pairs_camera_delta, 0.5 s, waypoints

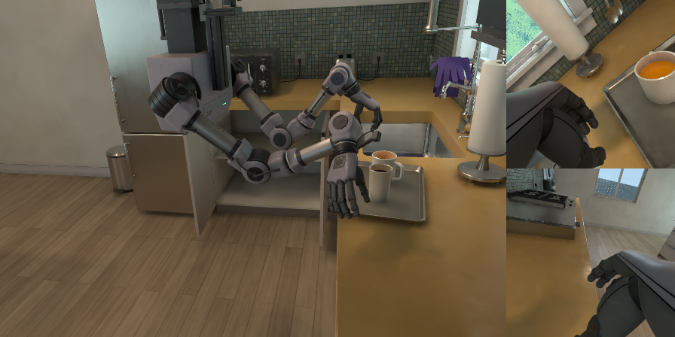R 273 94 998, 35 93 9, -57 29 -77, 86, tips 15 -3 125, 25 97 125, 5 98 126, -15 97 122, -37 91 108. L 423 -152 1450, 6 91 41, -94 -9 34, 27, tips 15 -26 124, 22 -68 126, 5 -67 125, -13 -68 122, -33 -68 109. Base. Camera 1528, -6 -91 -41

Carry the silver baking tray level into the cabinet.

R: position x=+3 y=+1 z=+3 rotation rx=+0.6 ry=-0.5 rz=-0.2 grip=-35 thumb thumb_x=+0 thumb_y=+18 thumb_z=+0 index index_x=-2 index_y=-19 index_z=+0 middle middle_x=+0 middle_y=-18 middle_z=+0 ring ring_x=+2 ring_y=-17 ring_z=+0 little little_x=+5 little_y=-23 little_z=+2 | L: position x=+13 y=+18 z=-5 rotation rx=-2.5 ry=-14.8 rz=-4.8 grip=+1 thumb thumb_x=+0 thumb_y=+0 thumb_z=+0 index index_x=+0 index_y=+0 index_z=-1 middle middle_x=+0 middle_y=+0 middle_z=+0 ring ring_x=+0 ring_y=+0 ring_z=+0 little little_x=+0 little_y=+0 little_z=+0 | base forward=+0 left=+0 turn_left=+0.0
